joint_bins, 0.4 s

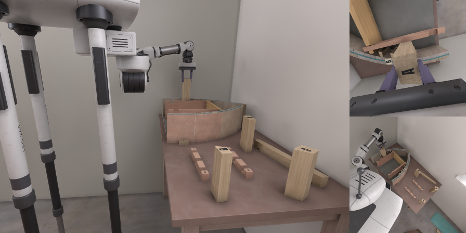R joints -83 106 81 80 75 102 106, 666 375 283, 0 0 -100, -97 26 0, 44. Torso joints 601. Base. Camera 110 -807 386, 36 89 -27, 93 -37 2

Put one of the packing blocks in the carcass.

127 126 129 131 129 126 127 79 128 128 128 128
